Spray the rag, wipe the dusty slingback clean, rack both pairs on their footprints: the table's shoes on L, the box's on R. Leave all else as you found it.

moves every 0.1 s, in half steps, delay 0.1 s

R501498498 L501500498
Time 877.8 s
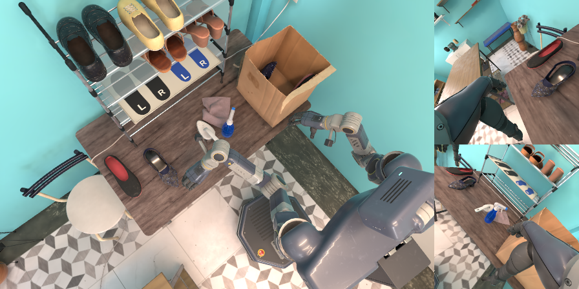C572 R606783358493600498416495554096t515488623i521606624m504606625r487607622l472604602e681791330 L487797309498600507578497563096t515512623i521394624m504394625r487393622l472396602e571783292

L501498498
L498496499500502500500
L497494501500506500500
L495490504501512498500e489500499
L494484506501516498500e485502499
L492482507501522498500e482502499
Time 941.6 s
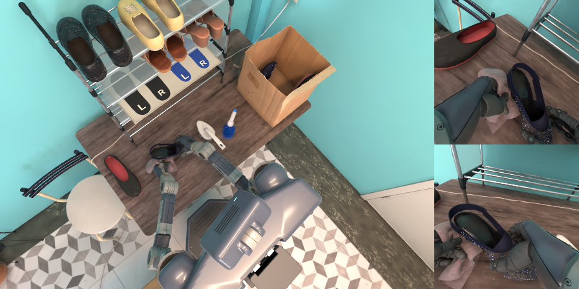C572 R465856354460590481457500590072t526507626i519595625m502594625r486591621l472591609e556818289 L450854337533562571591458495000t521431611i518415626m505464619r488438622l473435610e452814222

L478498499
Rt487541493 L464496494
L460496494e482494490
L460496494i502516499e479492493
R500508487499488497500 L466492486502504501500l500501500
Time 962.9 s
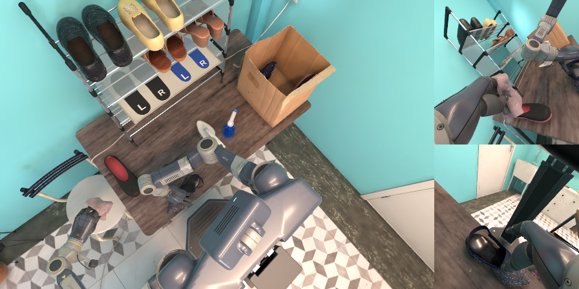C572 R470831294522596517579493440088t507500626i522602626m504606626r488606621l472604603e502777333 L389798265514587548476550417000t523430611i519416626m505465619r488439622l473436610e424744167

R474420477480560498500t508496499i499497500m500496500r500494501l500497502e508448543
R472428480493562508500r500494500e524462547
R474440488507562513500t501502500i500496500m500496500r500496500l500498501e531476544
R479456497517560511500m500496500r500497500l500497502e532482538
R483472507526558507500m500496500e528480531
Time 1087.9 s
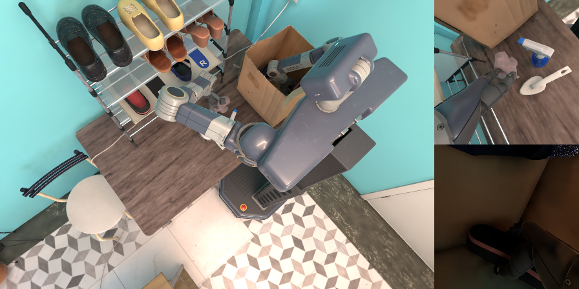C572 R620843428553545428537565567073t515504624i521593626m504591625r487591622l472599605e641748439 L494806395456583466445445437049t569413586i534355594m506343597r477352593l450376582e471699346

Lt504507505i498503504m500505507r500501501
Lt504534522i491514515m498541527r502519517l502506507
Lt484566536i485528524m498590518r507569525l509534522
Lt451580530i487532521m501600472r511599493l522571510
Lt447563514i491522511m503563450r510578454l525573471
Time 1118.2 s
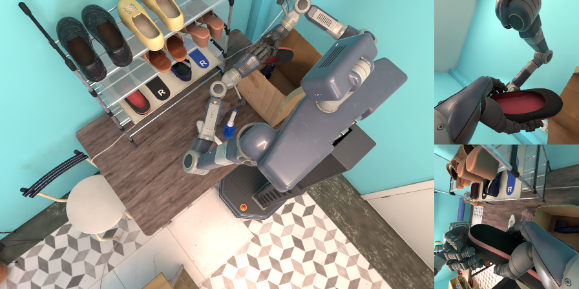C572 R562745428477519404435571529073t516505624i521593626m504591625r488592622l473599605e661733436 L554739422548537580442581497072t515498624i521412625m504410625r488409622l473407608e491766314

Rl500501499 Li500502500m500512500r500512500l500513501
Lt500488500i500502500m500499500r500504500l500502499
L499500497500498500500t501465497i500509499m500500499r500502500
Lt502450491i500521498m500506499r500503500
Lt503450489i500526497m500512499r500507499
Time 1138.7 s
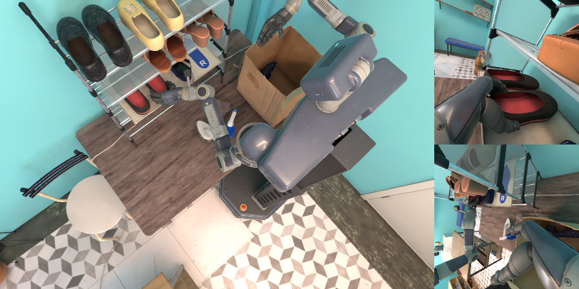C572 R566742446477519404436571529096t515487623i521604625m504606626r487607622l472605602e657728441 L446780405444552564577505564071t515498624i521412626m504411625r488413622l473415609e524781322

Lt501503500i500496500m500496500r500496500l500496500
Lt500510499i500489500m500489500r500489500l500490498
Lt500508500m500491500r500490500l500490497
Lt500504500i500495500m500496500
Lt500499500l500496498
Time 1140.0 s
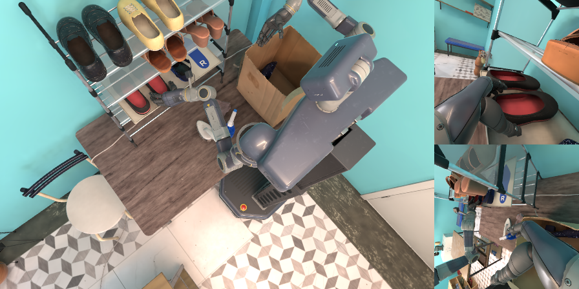C572 R566742446477519404436571529096t515487623i521604625m504606626r487607622l472605602e657728441 L449779402444552564577505564090t515506624i521401626m504401625r488401622l473403606e528782318

L539486450500504500500
L544486449500508500500
L548486449500512500500
L550484450500516500500
L539486462500516500500
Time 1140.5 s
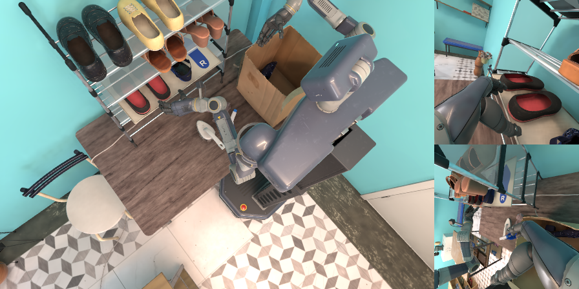C572 R566742446477519404436571529096t515487623i521604625m504606626r487607622l472605602e657728441 L463775388450553569582505556090t515506624i521401626m504401625r488401622l473403606e544782304

L525492475500510500500
L509496487
hold
hold
hold
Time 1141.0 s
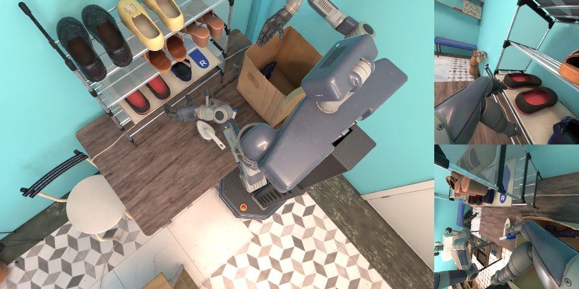C572 R566742446477519404436571529096t515487623i521604625m504606626r487607622l472605602e657728441 L466774385453553571585505553090t515506624i521401626m504401625r488401622l473403606e549781301

L502500496
hold
hold
hold
hold
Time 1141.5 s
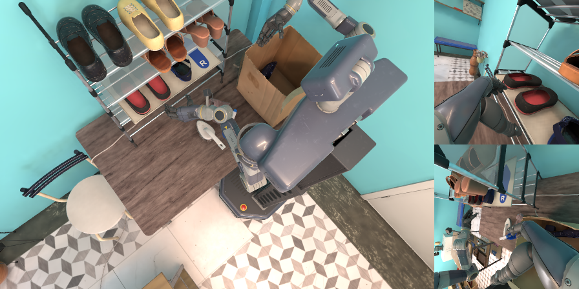C572 R566742446477519405436571529096t515487623i521604625m504606626r487607622l472605602e657728441 L467774385453553571585505553090t515506624i521401626m504401625r488401622l473403606e549781301

hold
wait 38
R508504498513494498500
R517512498525488496500
R524516497535484494500
R530520496543482492500
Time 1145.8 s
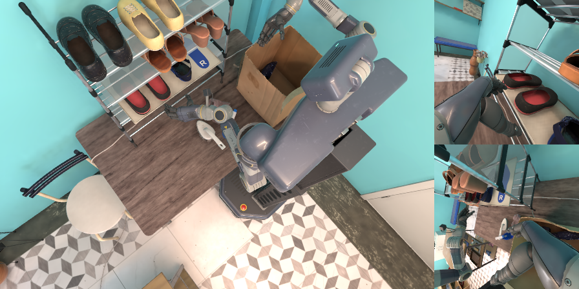C572 R569744446483531406435568534096t515487623i521604625m504606626r487607622l472605602e659725441 L467774385453553571585505553090t515506624i521401626m504401625r488401622l473403606e549781301

R530522496548480492500e520472493
R530522496548480492500e521470491
R531524494545480493500e523476487
R531524494545480493500
R531524494545480493500 L499498497
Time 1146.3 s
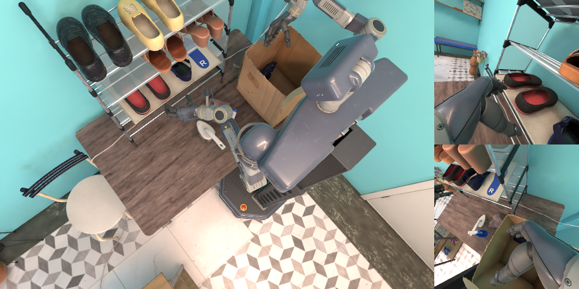C572 R578753447503569428431554549096t515487622i521604625m504606626r487607622l472605602e665719438 L467774385453553571585505553090t515506624i521401626m504401625r488401622l473403606e549781301

R531526494545482493500
R529532493543482492500
R526536494541482493500
R522540494536484492500e522502476
R521548495532486495500e523508471
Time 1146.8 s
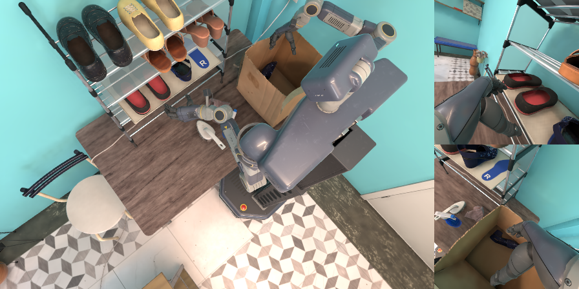C572 R587764448519592467425536555096t515487622i521604625m504606626r487607622l472605602e672718431 L467774385453553571585505553090t515506624i521401626m504401625r488401622l473403606e549781301

R517556498527488497500e517518473
R510566499523492496500e512524479
R503578499513494498500
R497588501505498498500
R494592503503500499500
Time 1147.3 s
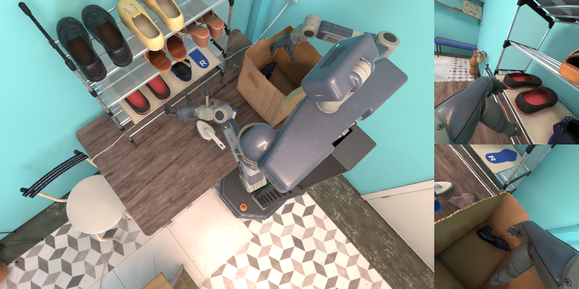C572 R590782449523596484421528555096t515487622i521604625m504606626r487607622l472605602e675727425 L467774385453553571585505553090t515506624i521401626m504401625r488401622l473403606e549781301

R491592504
R491588504
R492584502e484538496
R490578501e483534498
R490568501e483532498
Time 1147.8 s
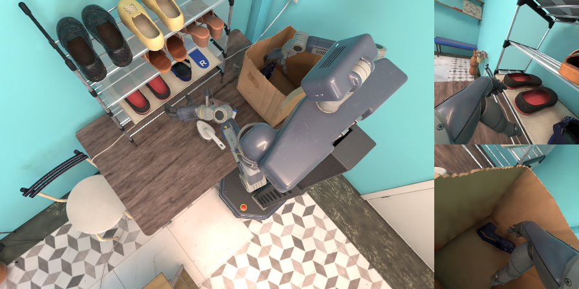C572 R588807451524596484421529555096t515487622i521604625m504606626r487607622l472605602e670739424 L467774385453553571585505553090t515506624i521401626m504401625r488401622l473403606e549781301

R493548501
R496528498
R499512497
hold
R501498498
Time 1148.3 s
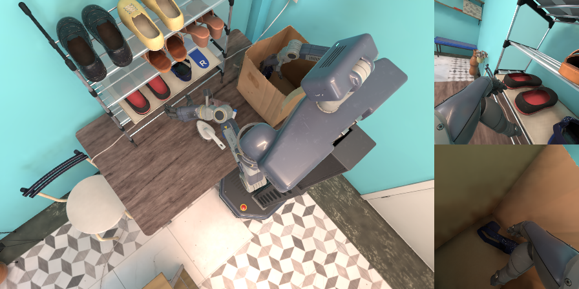C572 R586817451523596484421528555096t515487622i521604625m504606626r487607622l472605602e668743423 L467774385453553571585505553090t515506624i521401626m504401625r488401622l473403606e549781301

hold
hold
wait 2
R500496500
hold
hold
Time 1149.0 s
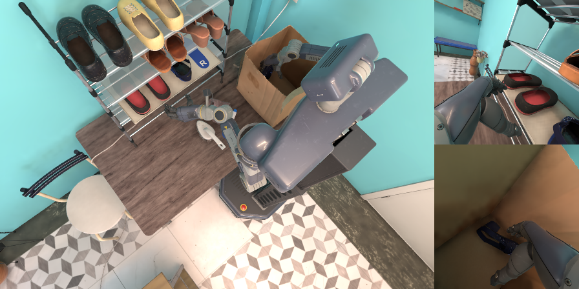C572 R586817452523596484421528555096t515487622i521604625m504606626r487607622l472605602e668742423 L467774385453553571585505553090t515506624i521401626m504401625r488401622l473403606e549781301

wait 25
Re500490509
Re498464529
Re496442545
Re488434551
Re479432550
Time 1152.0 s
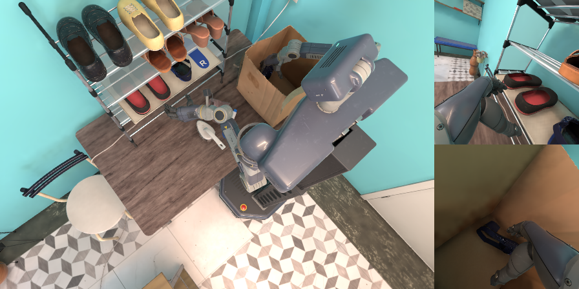C572 R586817452524596485421528555096t515487622i521604625m504606626r487607622l472605602e667731432 L467774385453553571585505553090t515506624i521401626m504401625r488401622l473403606e549781301

R499498497e477432547
Re473436542
Re471442537
hold
hold
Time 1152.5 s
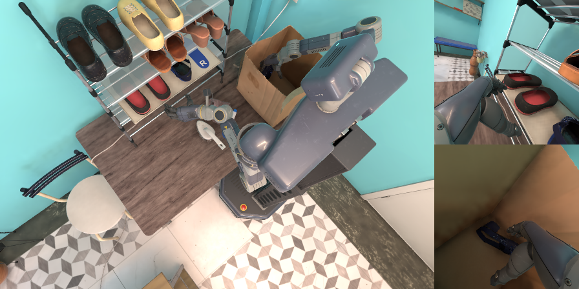C572 R586817452524596485421528555096t515487622i521604625m504606626r487607622l472605602e660716442 L466774385453553571585505553090t515506624i521401626m504401625r488401622l473403606e549781301

hold
hold
hold
hold
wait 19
R497520501
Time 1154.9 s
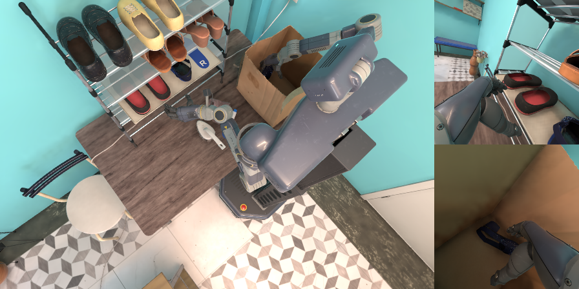C572 R586817452523596484421528555096t515487622i521604625m504606626r487607622l472605602e661717441 L467774385453553571585505553090t515506624i521401626m504401625r488401622l473403606e549781301

R493542508503500499500e480532507
R492558511505500498500
R491568513505500498500
R492564510504500497500
R494552506
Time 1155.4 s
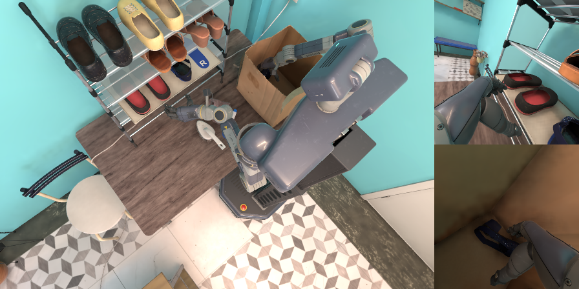C572 R584833455525596487422528556096t515487622i521604625m504606626r487607622l472605602e655729442 L466774385453553571585505553090t515506624i521401626m504401625r488401622l473403606e549781301

R498542504
R499536502
R500534500
R503534499e499538481
R506528497500498500500e504534480
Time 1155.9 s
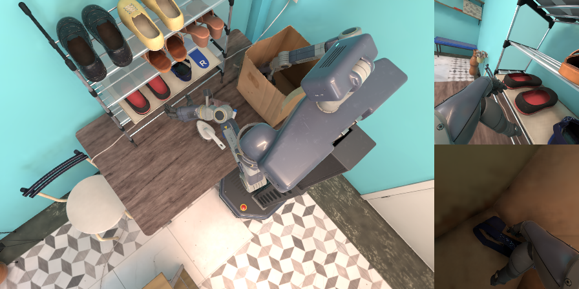C572 R584843456525596487422528556096t515487622i521604625m504606626r487607622l472605602e652738440 L467774385453553571585505553090t515506624i521401626m504401625r488401622l473403606e549781301

R508522493498496499500e501520489
R511516488495494497500e497510496
R516512484493494496500e498504499
R518510480491496495500e502502496
R518506480493496496500e505502496
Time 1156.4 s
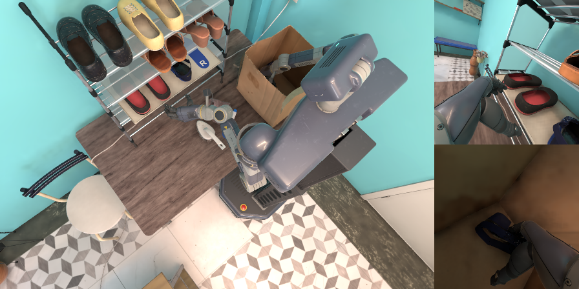C572 R587848453528595484420532551096t515487622i521604625m504606626r487607622l472605602e653741438 L466774385453553571585505553090t515506624i521401626m504401625r488401622l473403606e549781301

R518504480495498497500i500502499l500499501e509504491
R516502479496500495500e511508488
R510500482496500495500e509512487
R508500489i500504499l500499501e507510488
Re503504495
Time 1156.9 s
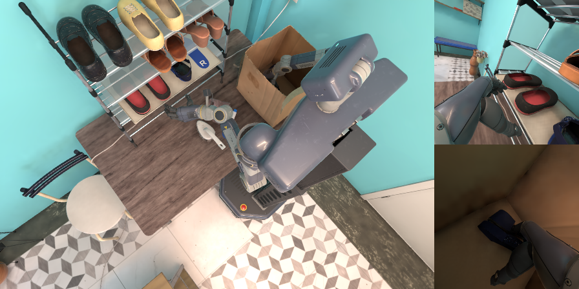C572 R591849449531593481420536548096t515487622i521603625m504606626r487607622l472605602e656743434 L467774385453553571585505553090t515506624i521401626m504401625r488401622l473403606e549781301

Ri501504499
R500502496i501503499l500498501
hold
hold
Ri501501500
